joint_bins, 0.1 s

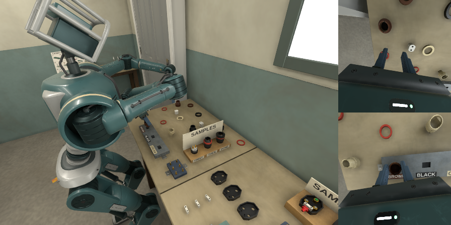R joints 95 -9 -107 115 -111 81 -59, 283 94 61, 35 4 -94, 12 -99 0, 33. L joints 92 43 -101 89 -88 80 -143, 513 227 82, 1 0 -100, -15 -99 0, 38. Torso joints 336. Base. Camera 103 -684 598, 33 79 -53, 90 -43 -8

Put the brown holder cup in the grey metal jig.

128 128 128 128 128 128 129 57 128 128 128 128 128 128 128 88 128 128 128 128
